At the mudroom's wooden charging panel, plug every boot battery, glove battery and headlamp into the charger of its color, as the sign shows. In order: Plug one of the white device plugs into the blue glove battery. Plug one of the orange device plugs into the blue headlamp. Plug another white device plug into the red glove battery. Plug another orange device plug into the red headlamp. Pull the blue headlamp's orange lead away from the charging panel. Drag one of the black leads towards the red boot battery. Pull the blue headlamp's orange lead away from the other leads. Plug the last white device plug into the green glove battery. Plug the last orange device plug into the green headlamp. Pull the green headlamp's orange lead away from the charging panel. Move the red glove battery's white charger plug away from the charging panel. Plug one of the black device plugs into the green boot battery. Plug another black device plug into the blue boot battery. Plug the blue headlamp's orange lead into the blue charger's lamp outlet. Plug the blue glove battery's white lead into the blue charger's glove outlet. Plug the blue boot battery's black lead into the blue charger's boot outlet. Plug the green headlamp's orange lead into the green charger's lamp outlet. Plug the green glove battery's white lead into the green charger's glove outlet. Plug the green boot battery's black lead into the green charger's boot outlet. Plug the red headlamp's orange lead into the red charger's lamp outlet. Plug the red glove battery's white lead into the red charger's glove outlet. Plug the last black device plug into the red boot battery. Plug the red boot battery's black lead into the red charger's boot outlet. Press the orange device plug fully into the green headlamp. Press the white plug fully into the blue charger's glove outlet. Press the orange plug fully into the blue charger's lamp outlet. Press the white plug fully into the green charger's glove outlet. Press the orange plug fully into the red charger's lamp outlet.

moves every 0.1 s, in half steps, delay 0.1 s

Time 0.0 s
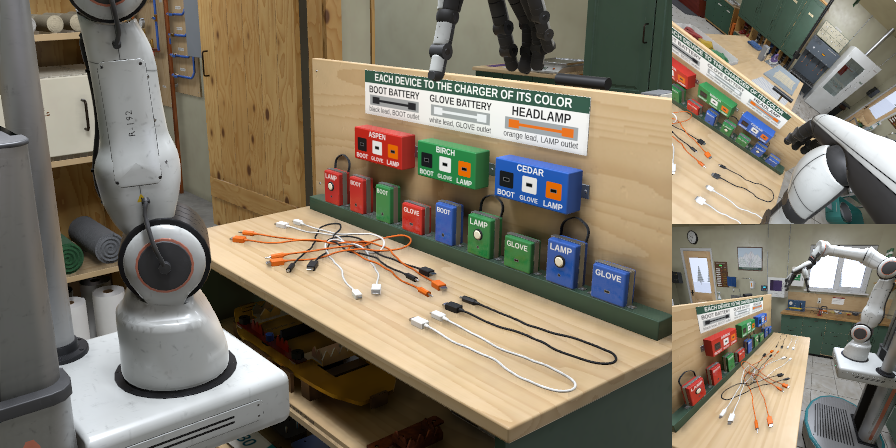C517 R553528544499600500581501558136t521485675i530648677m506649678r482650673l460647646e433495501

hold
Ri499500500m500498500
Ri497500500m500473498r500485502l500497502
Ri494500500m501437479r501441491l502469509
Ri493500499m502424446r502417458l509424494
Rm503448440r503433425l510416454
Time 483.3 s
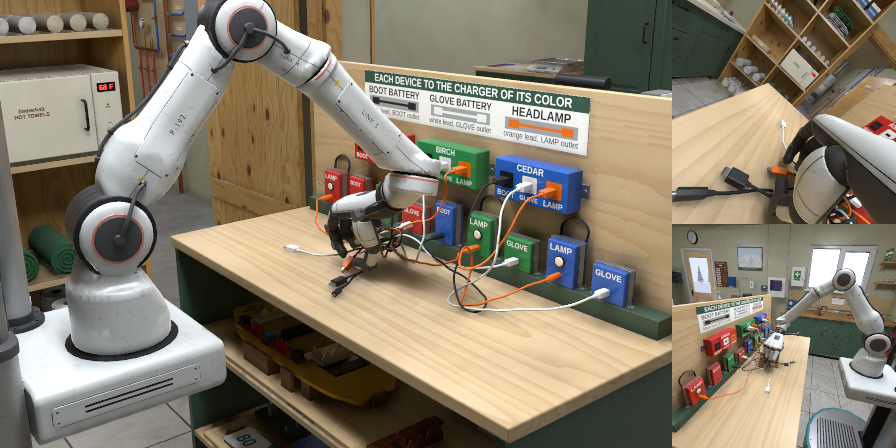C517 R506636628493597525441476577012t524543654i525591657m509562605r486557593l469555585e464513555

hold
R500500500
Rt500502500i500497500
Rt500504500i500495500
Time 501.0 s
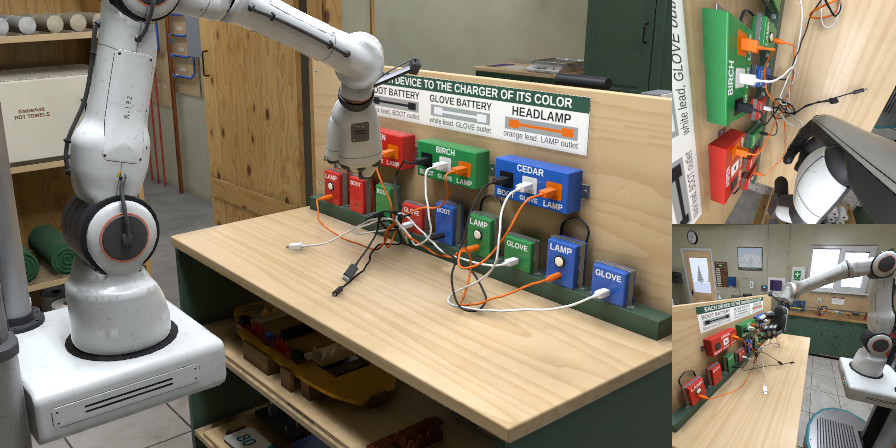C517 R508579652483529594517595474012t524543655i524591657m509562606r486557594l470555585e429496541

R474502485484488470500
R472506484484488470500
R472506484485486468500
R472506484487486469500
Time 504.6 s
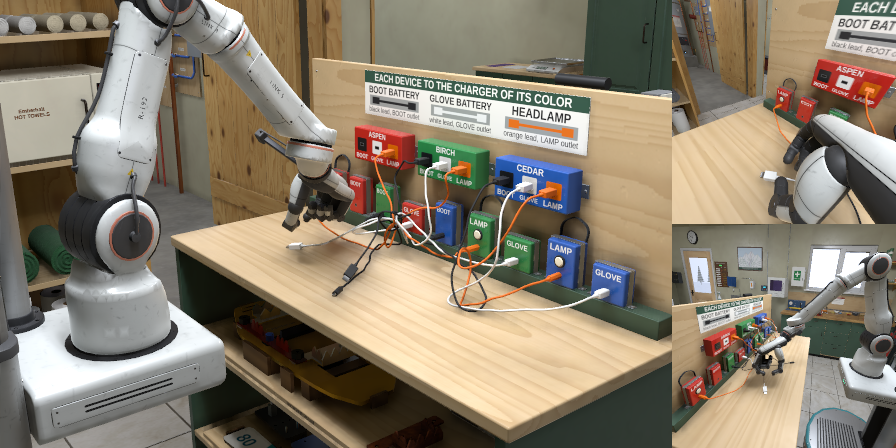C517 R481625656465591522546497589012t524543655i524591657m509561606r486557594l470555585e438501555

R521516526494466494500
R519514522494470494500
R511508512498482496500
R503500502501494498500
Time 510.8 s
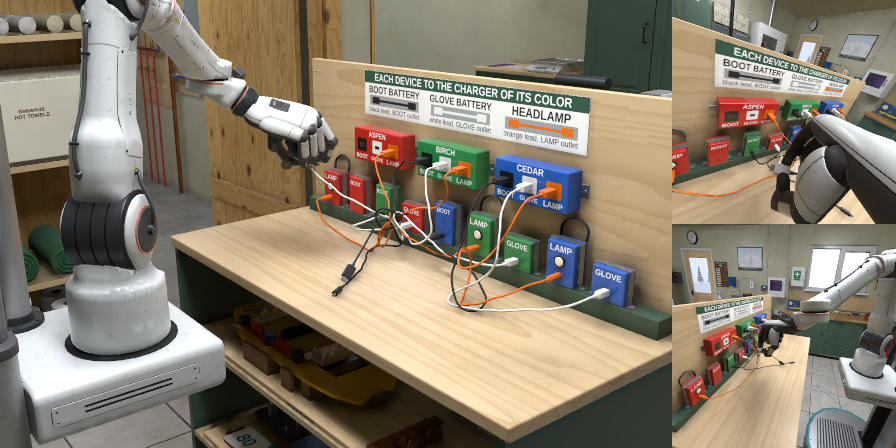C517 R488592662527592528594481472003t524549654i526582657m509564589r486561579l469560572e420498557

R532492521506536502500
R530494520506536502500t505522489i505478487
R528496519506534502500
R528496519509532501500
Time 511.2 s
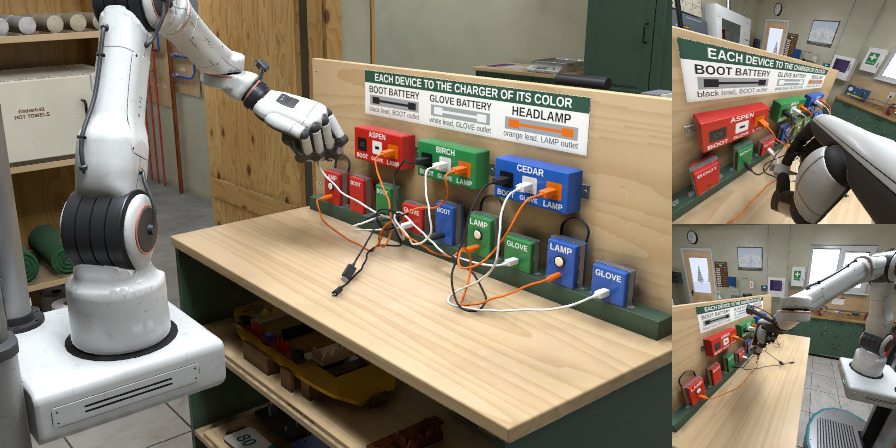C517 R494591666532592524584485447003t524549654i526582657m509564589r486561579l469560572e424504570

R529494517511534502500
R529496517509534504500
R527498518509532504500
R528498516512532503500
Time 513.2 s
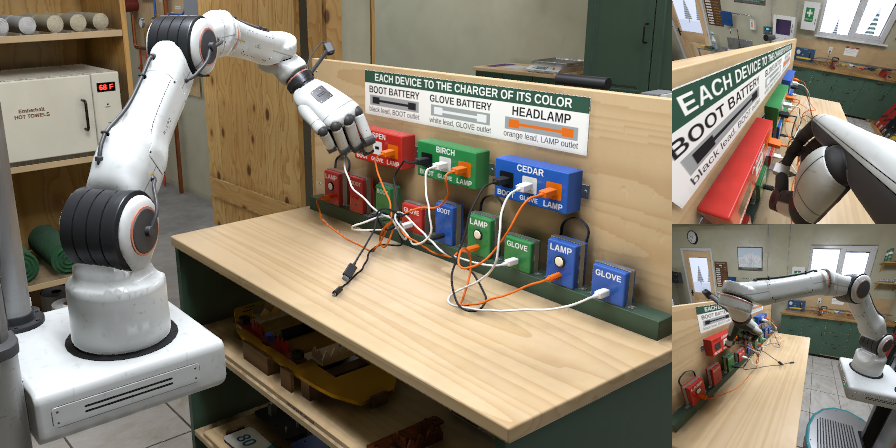C517 R513590679538589524551502414003t526549654i526582656m509564588r486562579l468559571e435522592

Rt501510496
hold
R501496496
hold
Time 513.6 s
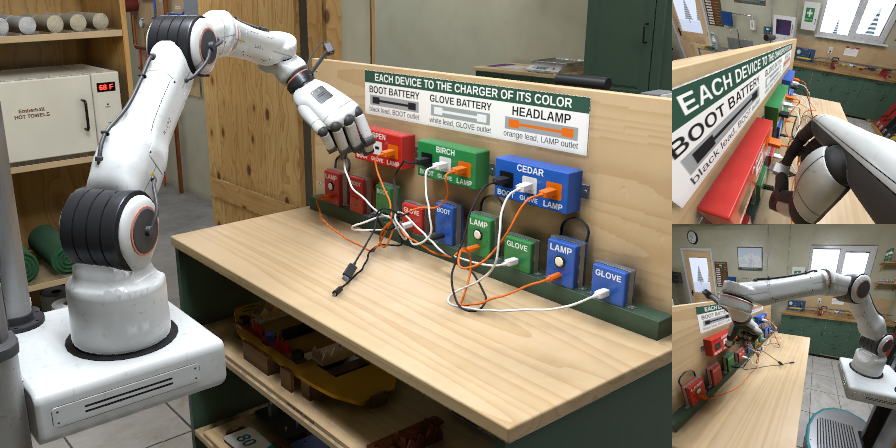C517 R513590679538589524551502414003t526549654i526582656m509564588r486562579l468559571e435522592

hold
hold
R508498503500498500500
R517500507498496499500
R519500508
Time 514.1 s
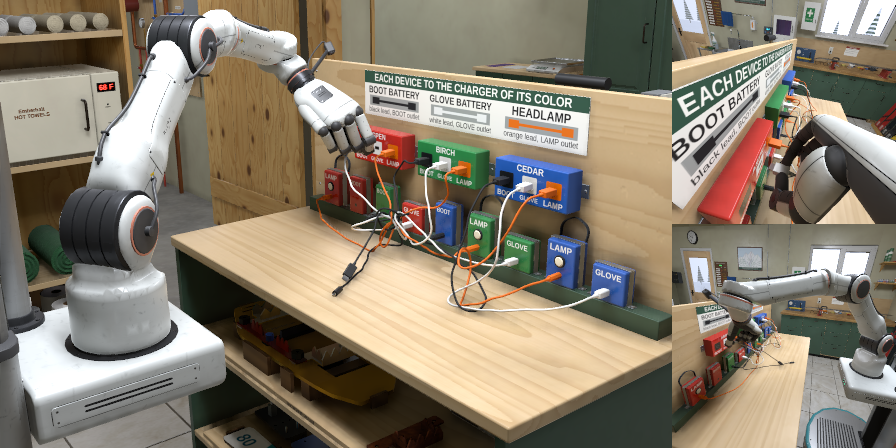C517 R514590680538589524552501414003t526549654i526582656m509564588r486562579l468559571e436523593

R513498506
hold
hold
R499496497
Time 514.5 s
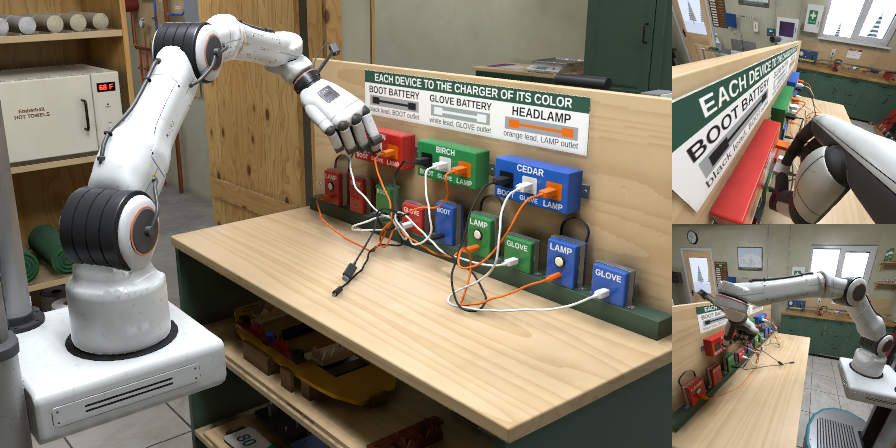C517 R517591681538590524552501415003t526549654i526582656m509564588r486562579l468559571e437525594

hold
hold
hold
R500496500
R502496501
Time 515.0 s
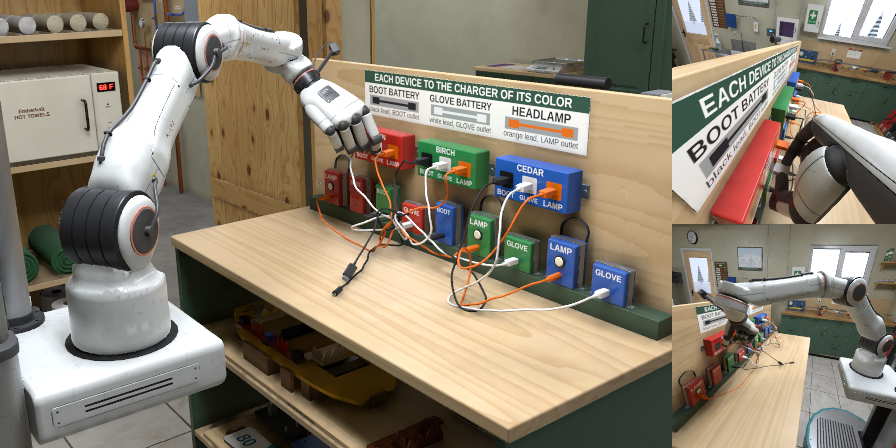C517 R517590682538589524552501415003t526549654i526582656m509564588r486562579l468559571e437525594

R503498502503502499500
R504498501503504499500
R506498502502504501500
Rt502512495i502488494l501500501
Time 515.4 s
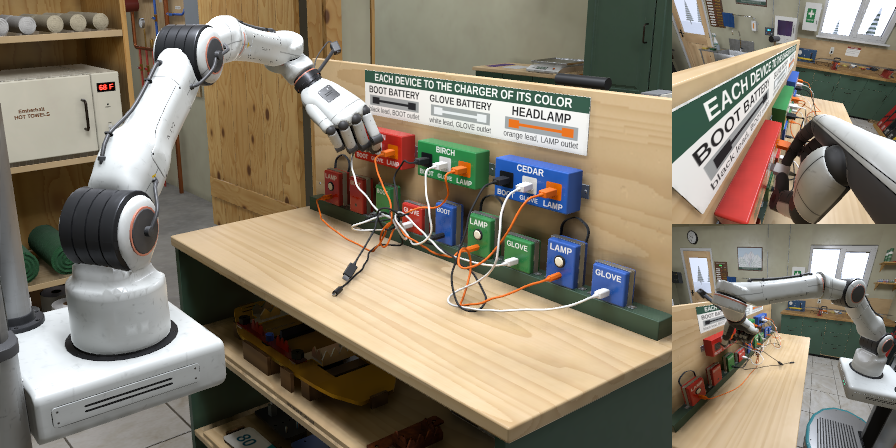C517 R517590682538589524550502414003t525549654i526582656m509564588r486562579l468559571e438527596

R503500499502502501500t503515494i503486493
Rt503517492i503484491r500499500
R503498499500500500500t503519491i504481489
Rt503521490i504479488
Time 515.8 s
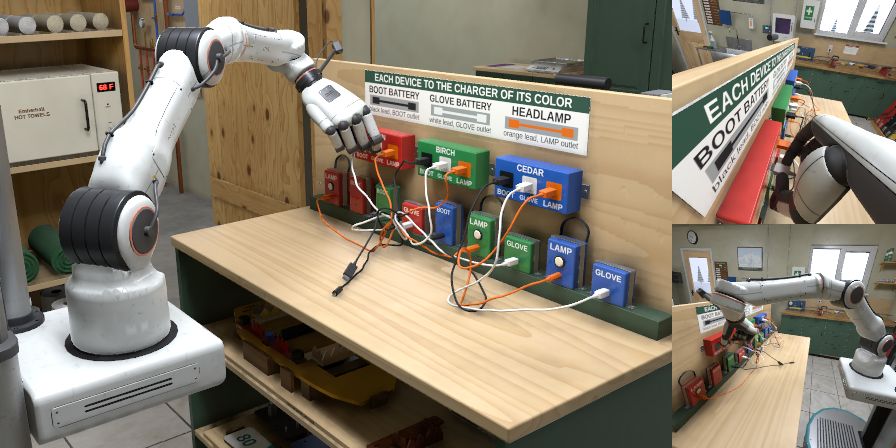C517 R517590683538589524549502413003t525549654i526582656m509564588r486561579l469559572e438527596

Rt504526486i505475484m500500501
R504498501498502499500t504528485i504472482
R506500502495502497500t505529484i505472481
R508500503493504496500
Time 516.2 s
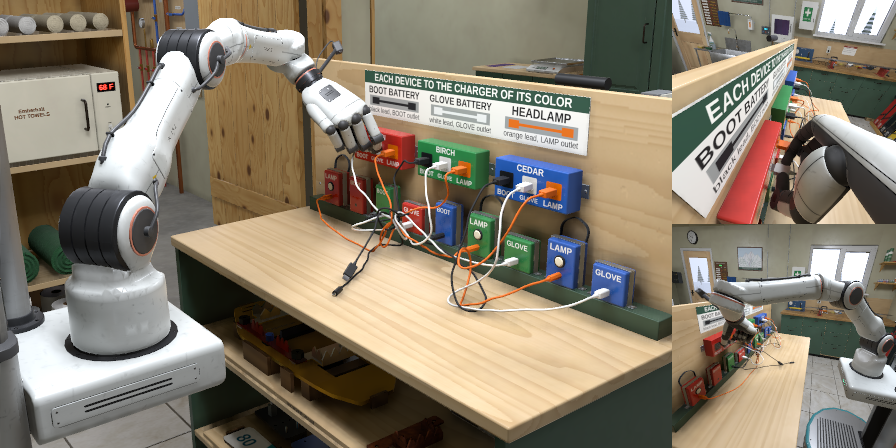C517 R518590683539589522548501412002t524550653i526583657m509564589r486561579l469559572e438529597

R508500503495504497500
R511500502500504500500
R511500502505504503500
hold
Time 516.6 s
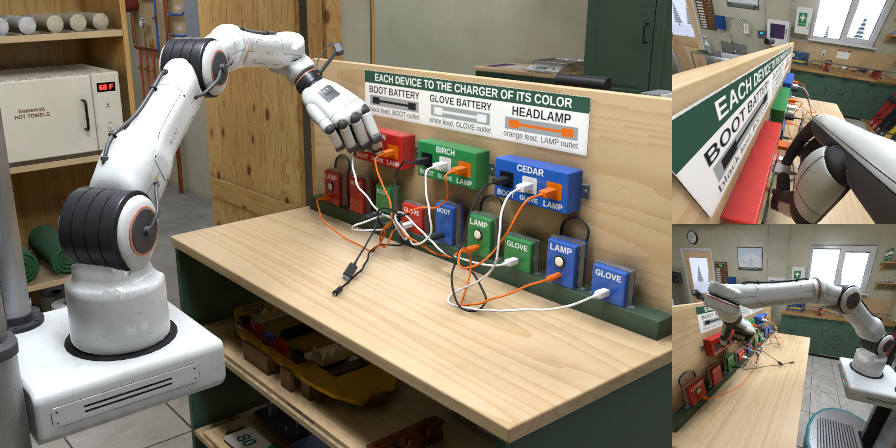C517 R518590683540589521545500411002t524550653i525583656m509564589r486561579l469559572e439532600

hold
hold
R512500501
R515500503
R517500504
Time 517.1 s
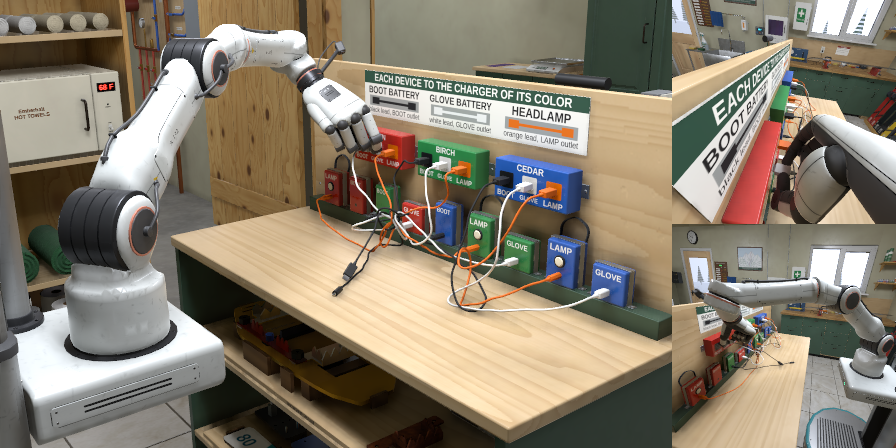C517 R518590683540589521545501411002t523550653i525583656m509564589r486561579l469559572e439533600

R515500503
R515500503t505528485
R517500504
hold
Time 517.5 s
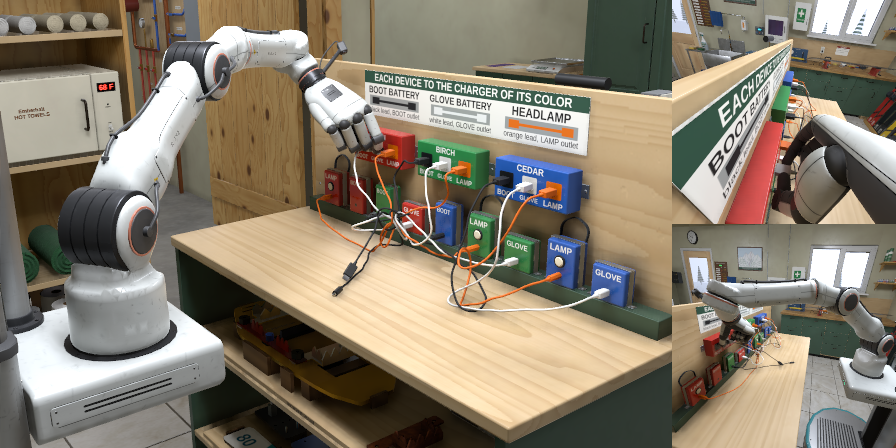C517 R519590683540589521544501410002t522550653i525583657m509564589r486561579l469559572e440534601

hold
R507500497
R501498496t505521489i505477486
R498498496t502508497i502492496
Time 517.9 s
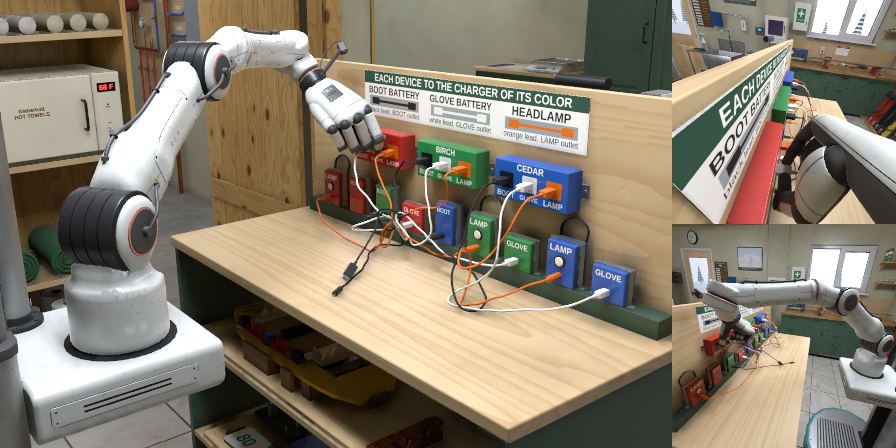C517 R519590683541589521545501411002t522550653i525583657m509564589r486561579l469559572e439533600

R497498498t499500500i500501500
R498498499t500499500
Rt500498500i499501500
Rt500497500i499502500
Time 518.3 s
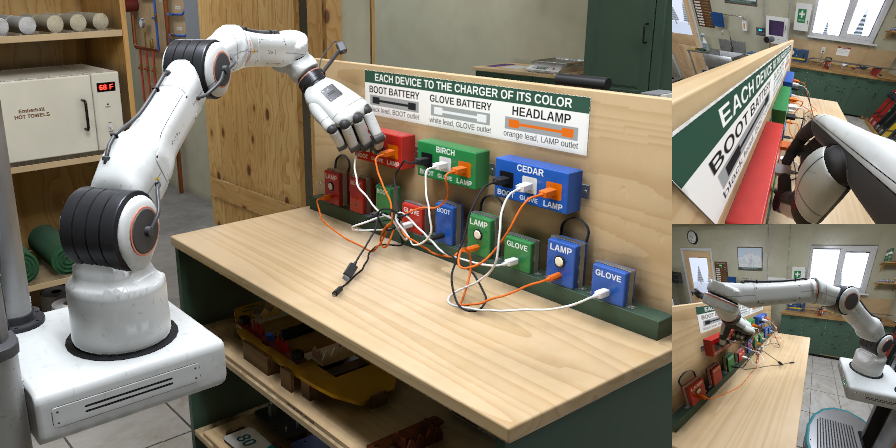C517 R519590684540589521545501411004t521549653i525585657m509564589r486561579l469559572e439533600

Rt500496500i500503500
Rt500498500
Rt500500499i499503500
Rt500501500i499503500
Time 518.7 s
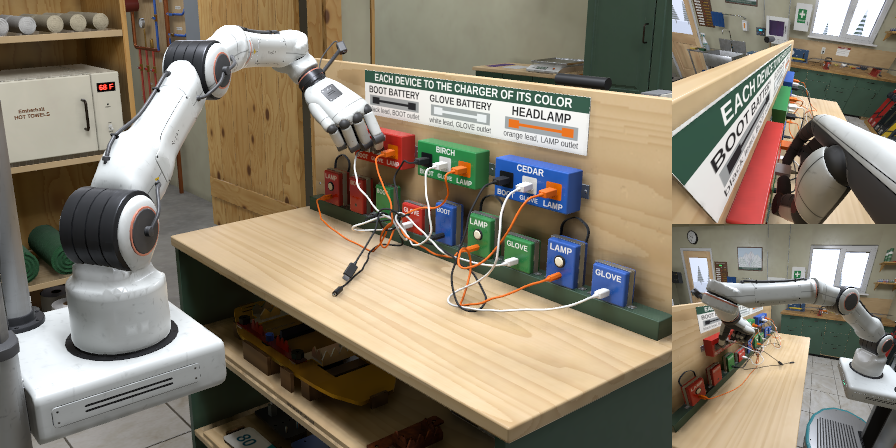C517 R519590684540589521545501411008t521546653i525587657m509564589r486561579l469559572e439533600

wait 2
R499498494i499503500
R493494493r501500500l499500500
R485488487
R478478483i499502501
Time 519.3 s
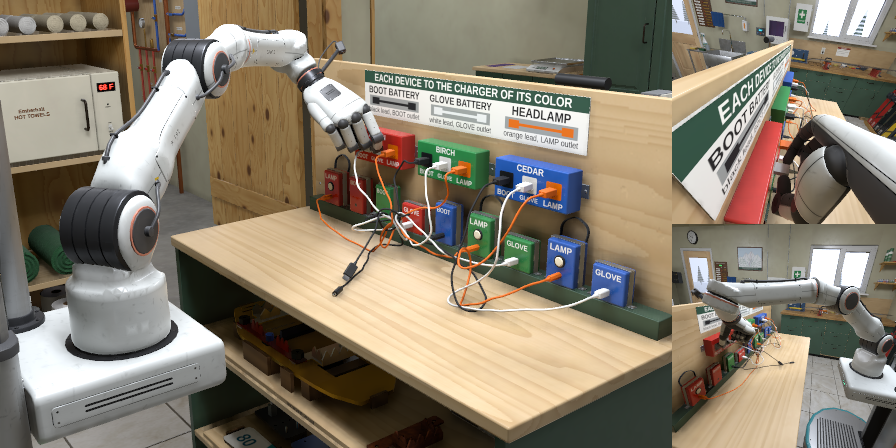C517 R517590683540589521545500411009t521546653i525590656m509564589r486561579l468559572e438531599

R471470478500498500500t501499500m500499505r499498503l502498503
R466468472498494499500t502498501i500499500m500498510r500495505l501499504
R467472470495488497500t502498501m500498511r499498508l502498508
R476482474489480495500t502499501m500500508r500499505l501499505
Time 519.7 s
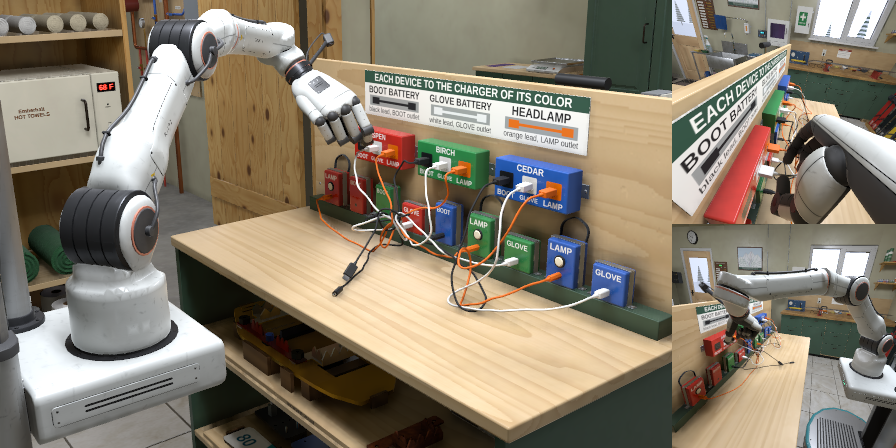C517 R511584678540589522550499413009t523545654i525590657m509562599r486557585l469557577e434521592

R483492479483472493500m500499505r500500503
R485496480483470493500m500500503r500500503l500500502
R486496478484470492500m500500503r500500503
R487498477484468492500r500500503l500500502
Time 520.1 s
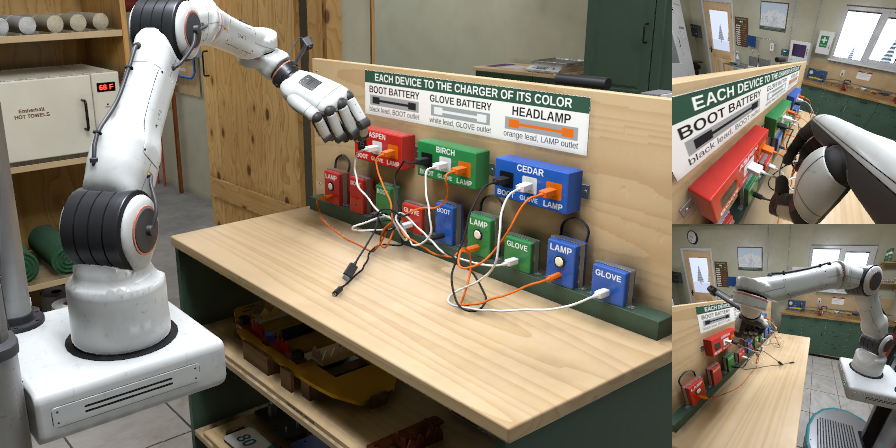C517 R508583674541589520567486427010t524545654i525590657m509561604r486557590l469557581e429513583

R486500478486468493500r500500503l501500502
R486500478486468493500r500500503l501500502
R487502477484468494500
R486504474486466495500l500499501
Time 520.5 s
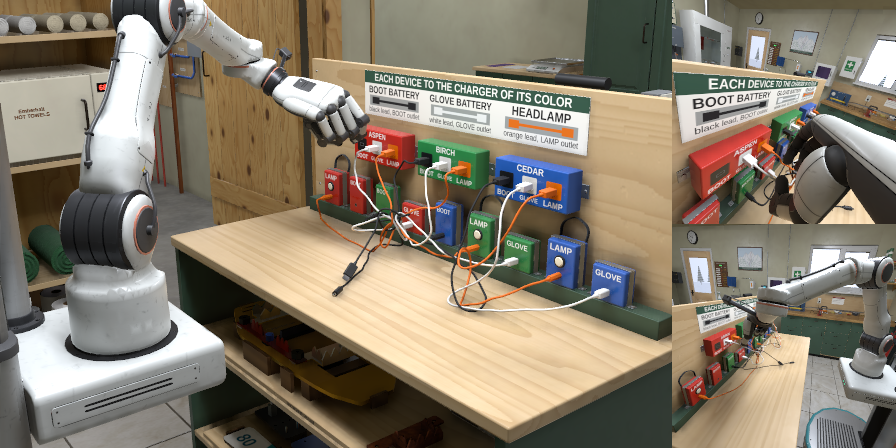C517 R505584670540590519582474449010t524545654i525590657m509561605r486557593l470557583e426506574

R486504474489466495500l500499501
R486502474489466495500
R485502476489466495500
R486504474491466496500
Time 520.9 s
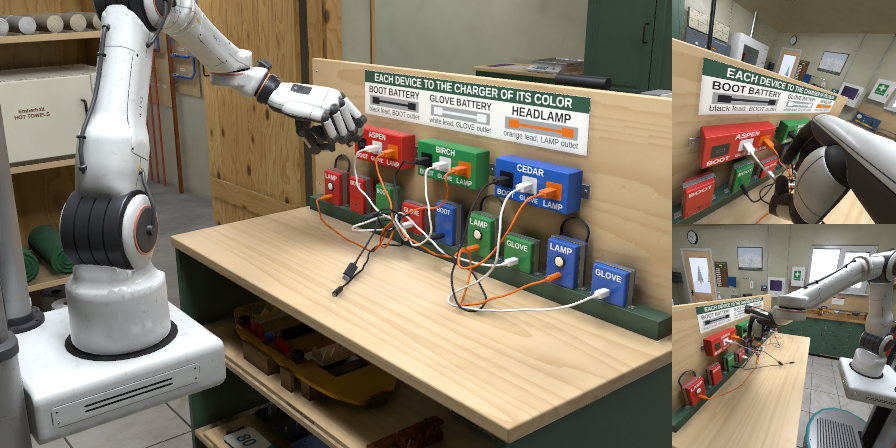C517 R502585665538590521591467474010t524545654i525590657m509561605r486557594l469556584e423500562

R486506474491466496500
R485506473491466499500
R483504472492466497500
R484504470492464497500
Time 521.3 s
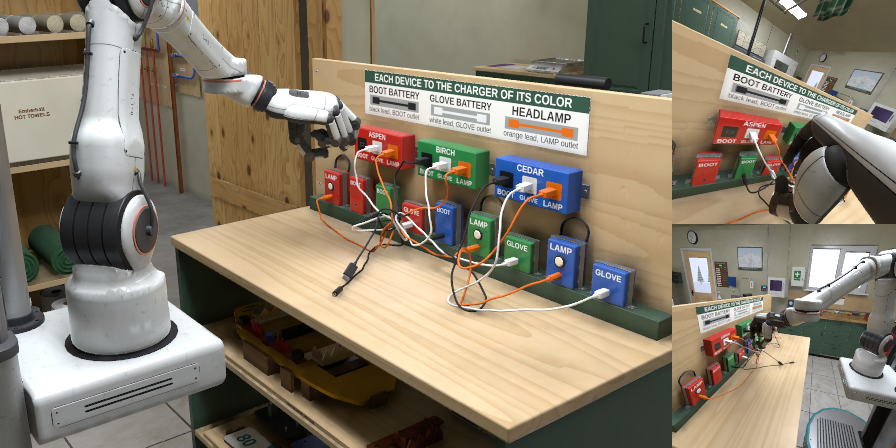C517 R498587660535591524593464501010t524545654i525590657m509561605r486557594l469556584e420496549

R484506470492464497500
R485508468494464498500
R486510467494466498500
R489512466493466500500
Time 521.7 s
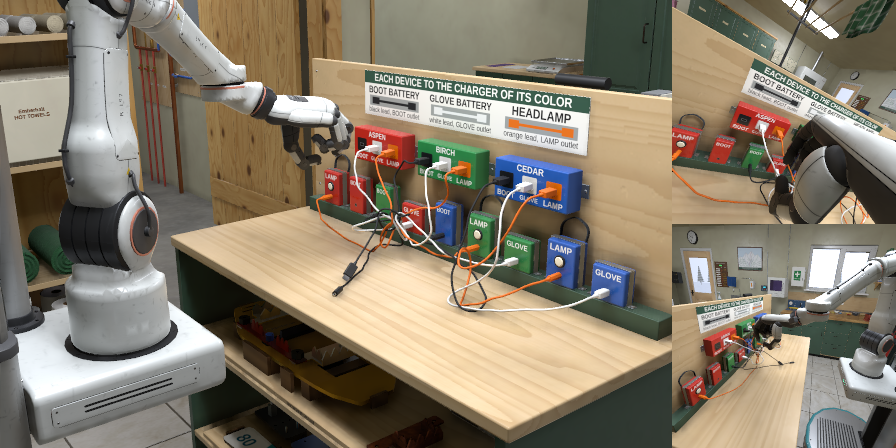C517 R495589654529592528589463528010t524545654i525590657m509561605r486557594l469556584e417494536

R492514466493464500500
R499518463493464500500
R502522461491466499500
R509524462490466501500
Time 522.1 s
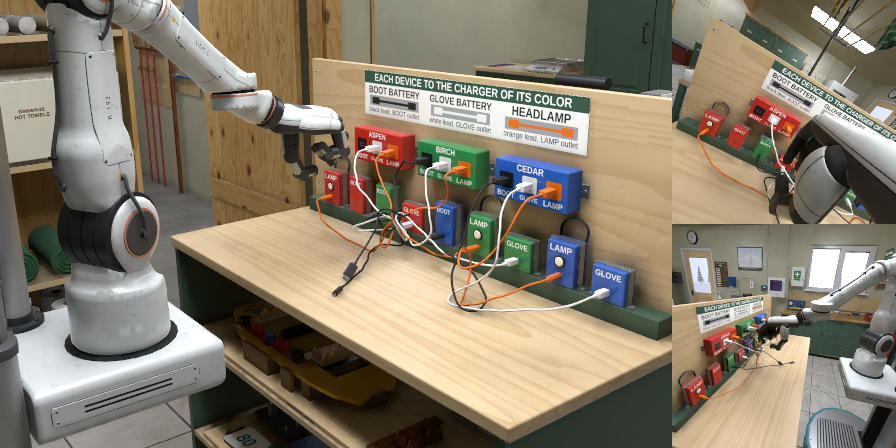C517 R493593647522593528577465553010t524545654i525590657m509561605r486557594l469556584e413494527

R512526465491466503500
R518528466489466505500
R521530466489466505500
R521530468488464507500
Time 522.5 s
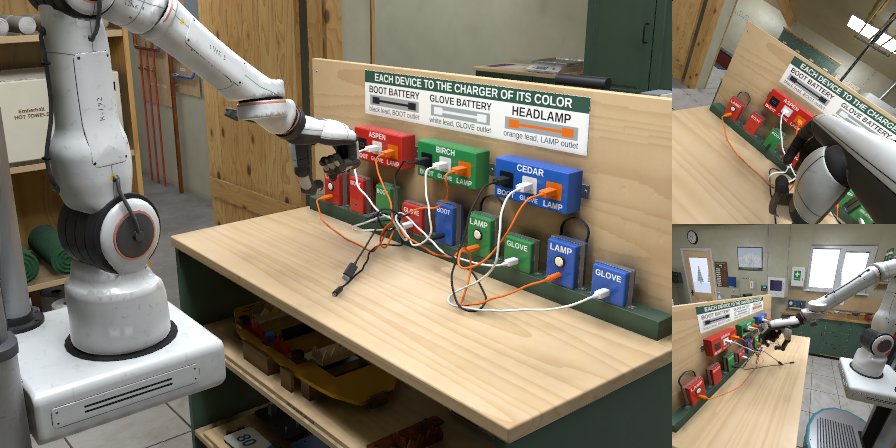C517 R496600639513596525561473574010t524545654i525590657m509561605r486557594l469556584e413494528

R520528470490464508500
R520530470490466508500
R520528470492466509500
R519528472492464509500
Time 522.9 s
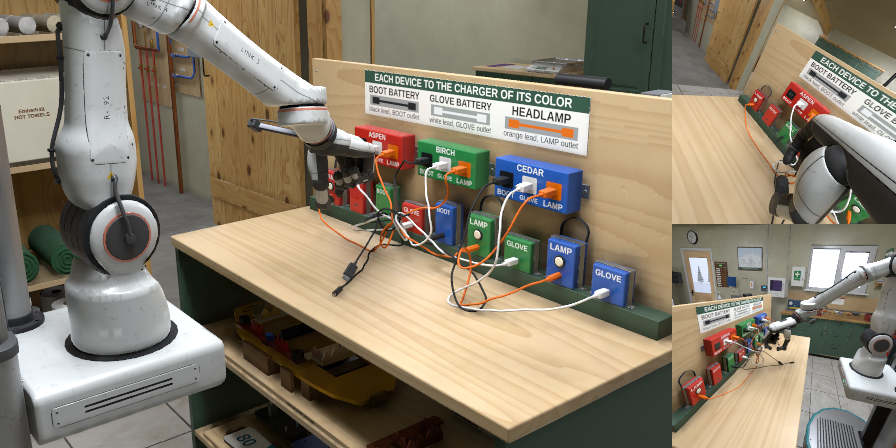C517 R500606633501598519540482590010t524545654i525590657m509561605r486557594l469556584e421495535

R518526473492464509500
R517524475492464509500
R515524474493466510500
R514522476493464510500
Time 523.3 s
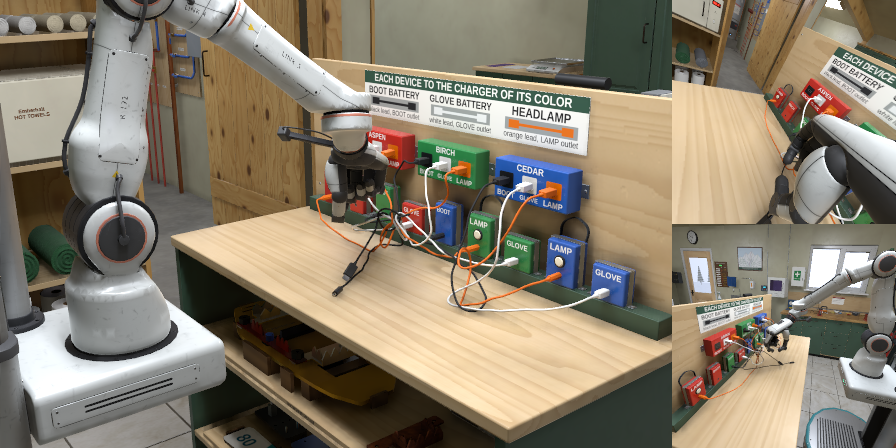C517 R503612627490599512515489598010t524545654i525590657m509561605r486557594l469556584e434497541

R511522476493464510500
R510520478494464508500
R507520478494464508500
R507518478494464508500
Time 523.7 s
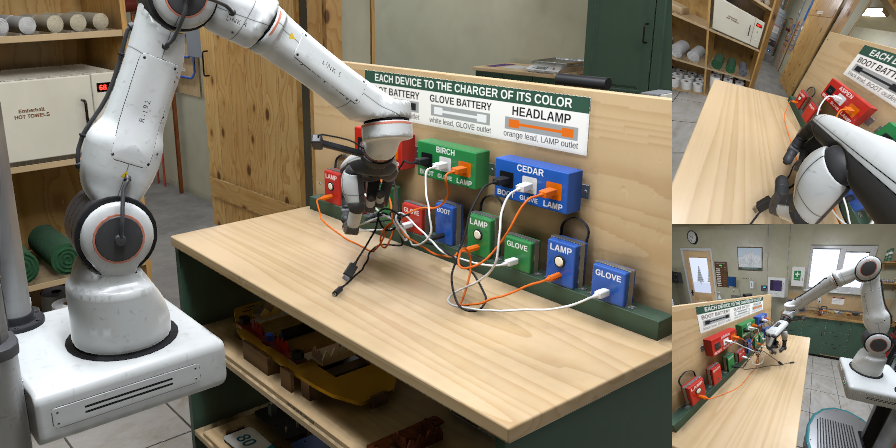C517 R505617621482598504488494599010t524545654i525590657m509561605r486557594l469556584e447502547

R506518477496464507500
R503518478494464506500
R500516478494464506500
R499514480494464506500
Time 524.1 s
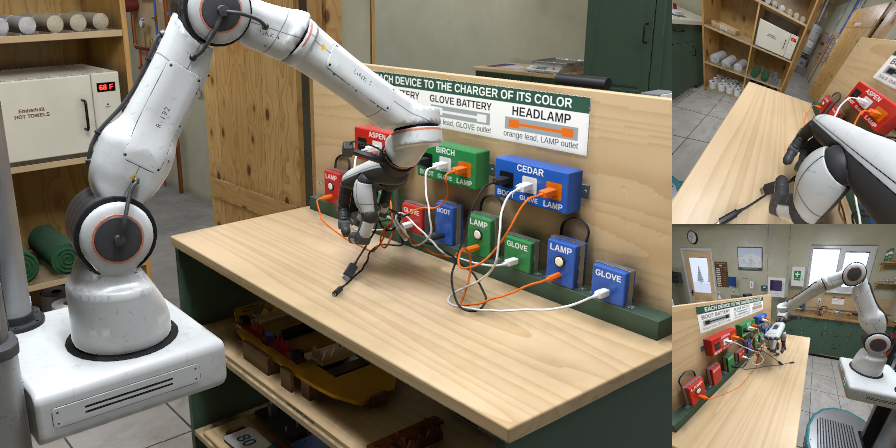C517 R505621616478597495462496592010t524545654i525590657m509561605r486557594l469556584e457508551

R497514479494464506500
R497514479494464506500
R497514479493464507500
R496514481493464507500
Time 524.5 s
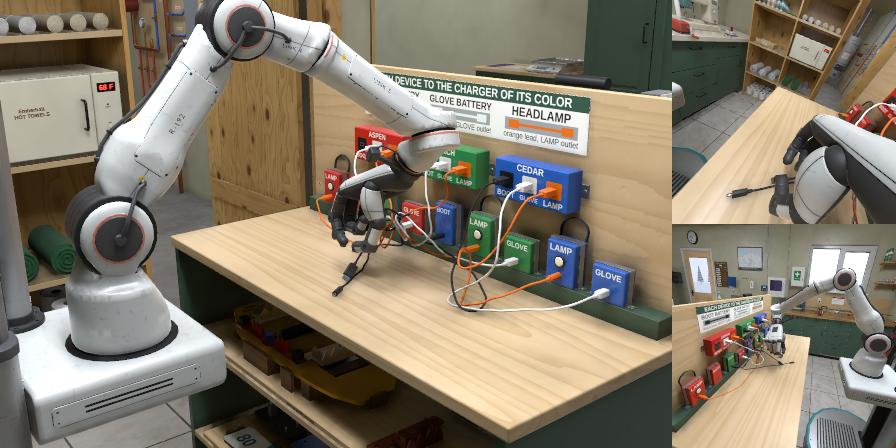C517 R505624611477596484438498578010t524545654i525590657m509561605r486557594l469556584e464514556

R496514481493464507500
R495512479493464507500
R495510482494470506500
R498506489496484502500
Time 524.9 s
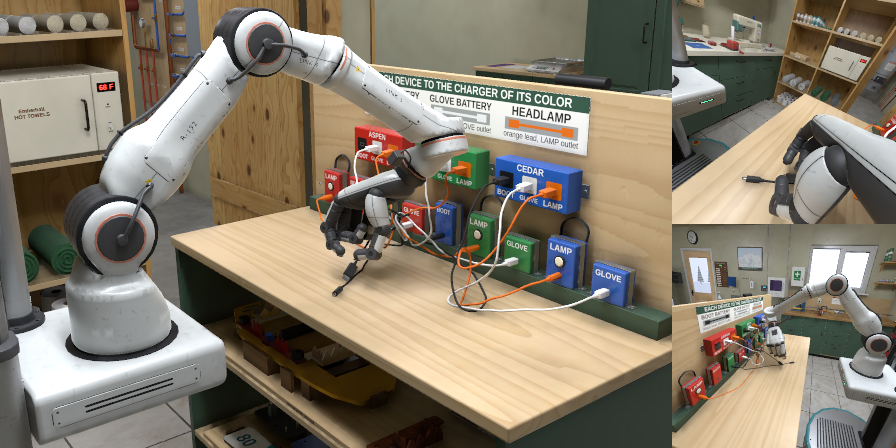C517 R505627607478594474420498560010t524545654i525590657m509561605r486557594l469556584e469520562

R499500497
hold
hold
hold
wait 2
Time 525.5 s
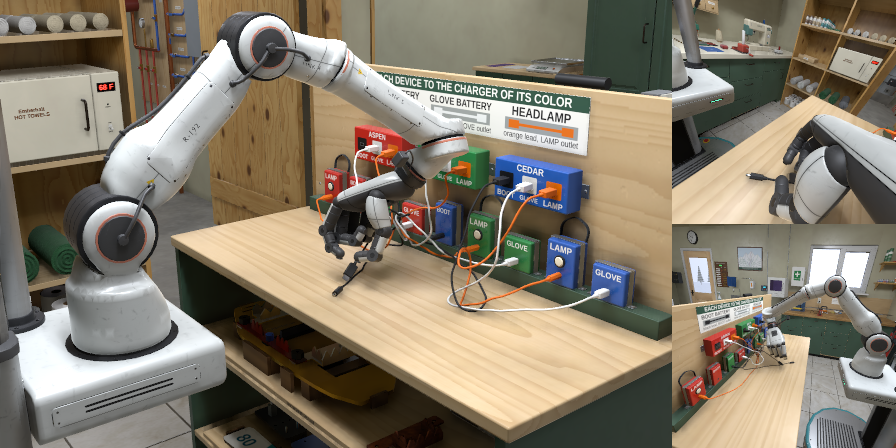C517 R505627606478594473419498559010t524545654i525590657m509561605r486557594l469556584e469520562

hold
R497500501
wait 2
R499498497
hold
R493502488497498501500
R484510477495494504500
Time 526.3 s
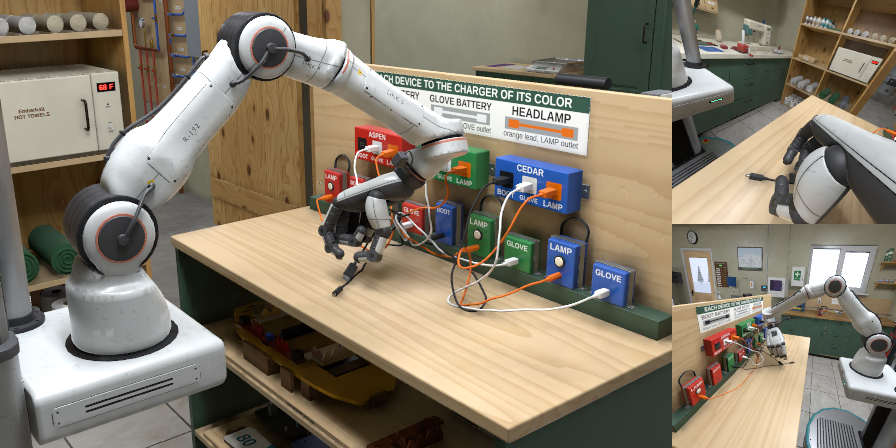C517 R504627606478594472419498558010t524545654i525590657m509561605r486557594l469556584e469520563

R476518467491492506500
R476526464490492508500
R482532473491494506500
R492536487493496503500
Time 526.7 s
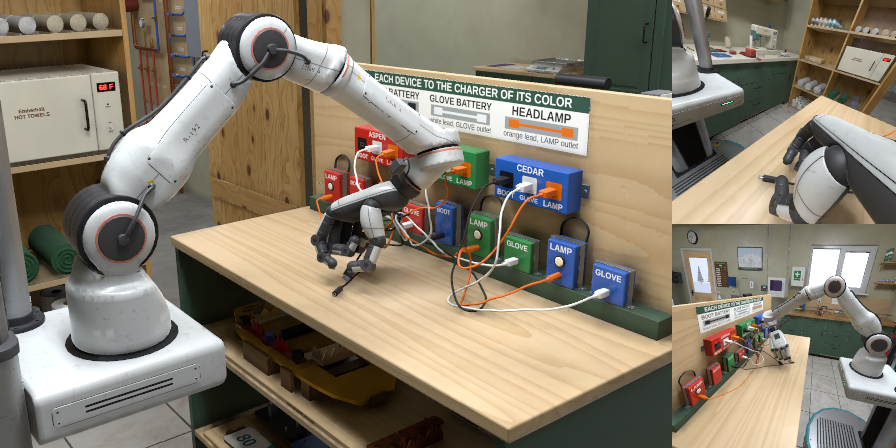C517 R500632599475591465416498554010t524545654i525590657m509561605r486557594l469556584e471522563

R498534496
R498528499
R499522497500500500500
R498520496
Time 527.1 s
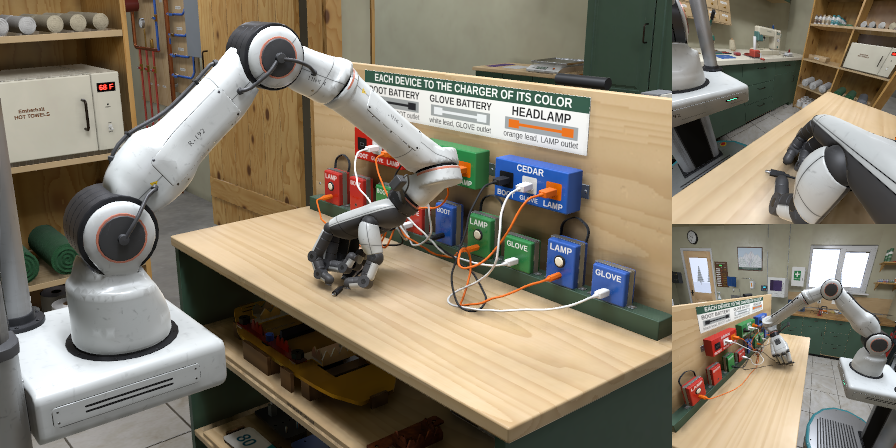C517 R499639599475590463415498553010t524545654i525590657m509561605r486557594l469556584e473525565

R499510497
Rt499503501i500495500
Rt499504501
hold
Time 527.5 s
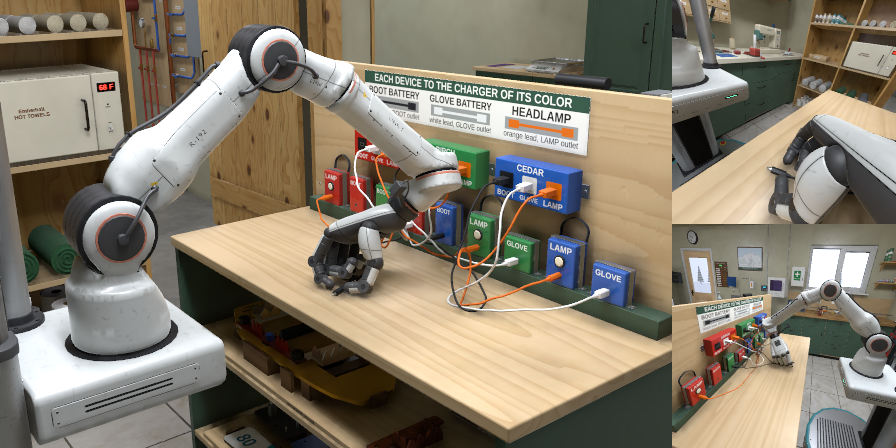C517 R500640599475590463415498553007t525546654i525587656m509561605r486557594l469556584e473525565

R497506498i501495500
Rt499502500
Ri501495500
Rt498503500i500495500
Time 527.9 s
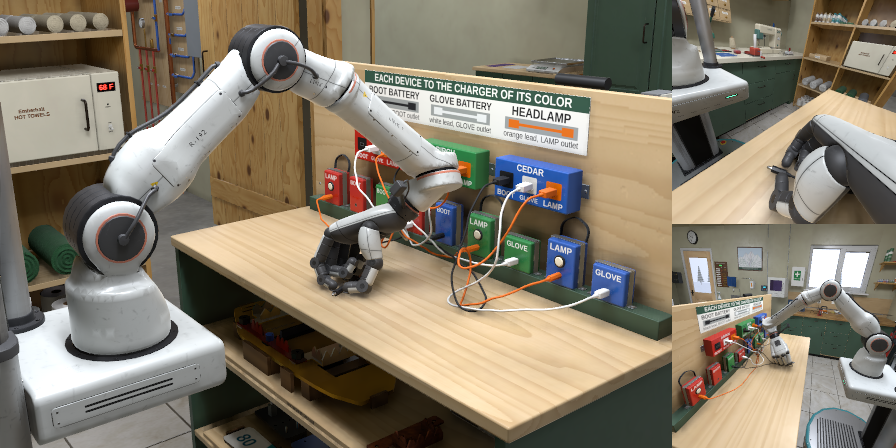C517 R500640599476590463415499553001t526549654i526582656m509561605r486557594l469556584e473526565

Rt498503501
Rt498503501i500495500
Rt499500500i500499499
Rt500503498i501496497m500500496r500500497l501500497
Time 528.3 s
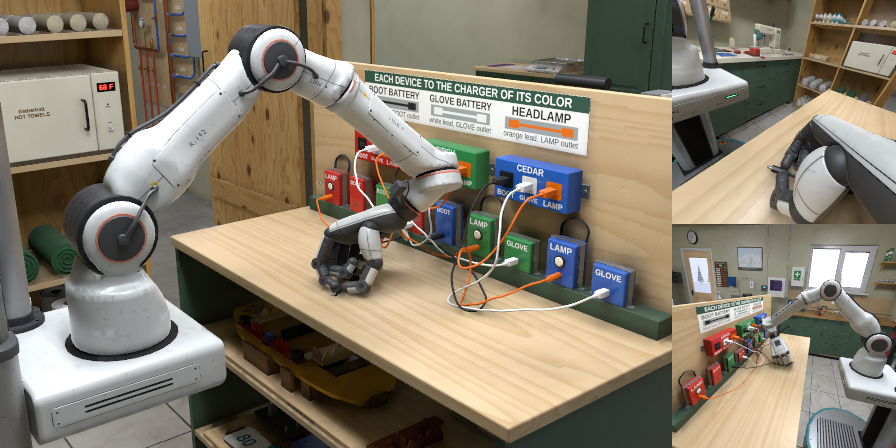C517 R500640599475590463415499553000t526550654i526578657m509561605r486557594l469556584e473525565

Rt500506497i501494496m500499495r500500496l501501496
Rm500500495r500500496
Rt499506499m500500495r500500496l501501496
Rm500500495r500500496
